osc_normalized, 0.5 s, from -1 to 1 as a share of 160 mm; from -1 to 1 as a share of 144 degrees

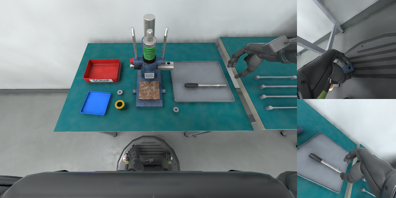R 441 -345 898, 0 0 -100, 100 1 0, 40, tips 15 19 125, 24 74 126, 6 75 125, -10 40 66, -21 39 60. L 133 97 268, 0 0 -100, -91 -41 0, 27, tips 15 -25 124, 23 -67 125, 6 -68 125, -10 -41 57, -21 -41 52. Base. Head 0 52. Camera 169 -2 1202, 43 0 -90, 0 -100 0

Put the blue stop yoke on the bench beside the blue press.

[0.000, 0.000, 0.000, 0.000, 0.000, 0.000, 0.16, 0.000, 0.000, 0.000, 0.000, 0.000, 0.000, 0.000, 0.000, 0.000, 0.000, 0.000, 0.000, 0.000, 0.000, 0.000, 0.085, -0.180, -0.001, 0.000, 0.000, 0.000, 0.74, 0.009, -0.006, -0.007, 0.000, 0.000, 0.000, 0.000, 0.000, 0.000, 0.000, 0.000, 0.000, -0.004, -0.011, -0.009, 0.000, 0.000, 0.000, 0.000, 0.000]
